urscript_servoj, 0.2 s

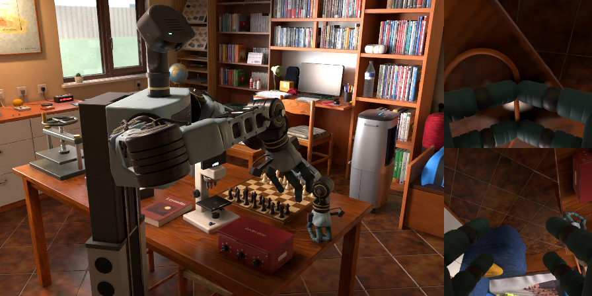R joints 115 62 -101 128 96 -68 -66, 439 -137 1146, 32 30 -90, -68 73 0, 48, tips 19 -32 131, 19 32 131, -19 32 131, -19 -32 131. L joints 63 31 -101 46 -90 55 -50, 539 301 752, 0 0 -100, 37 -93 0, 0, tips 19 6 109, 19 -7 109, -19 -7 109, -19 6 109. Torso joints 777. Base. Camera 439 -1076 1538, -18 94 -30, 98 19 0
servoj([2.0114, 1.0831, -1.7587, 2.2265, 1.6777, -1.1873, -1.1604]) # right
rq_move(146) # right
set_thumb([0.019, -0.032, 0.131]) # right
set_index([0.019, 0.032, 0.131]) # right
set_middle([-0.019, 0.032, 0.131]) # right
set_ring([-0.019, -0.032, 0.131]) # right
servoj([1.0931, 0.5350, -1.7658, 0.8041, -1.5781, 0.9672, -0.8801]) # left
rq_move(255) # left
set_thumb([0.019, 0.006, 0.109]) # left
set_index([0.019, -0.007, 0.109]) # left
set_middle([-0.019, -0.007, 0.109]) # left
set_ring([-0.019, 0.006, 0.109]) # left
set_torso([0.777])
set_base([0.000, 0.000, 0.0000])

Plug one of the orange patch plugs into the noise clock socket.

servoj([2.0123, 1.0849, -1.7583, 2.2288, 1.6778, -1.1878, -1.1597]) # right
servoj([1.1232, 0.5765, -1.7732, 0.8810, -1.5933, 0.9838, -0.8422]) # left
set_thumb([0.019, -0.008, 0.096]) # left
set_index([0.019, 0.012, 0.089]) # left
set_middle([-0.019, 0.013, 0.088]) # left
set_ring([-0.019, -0.014, 0.088]) # left
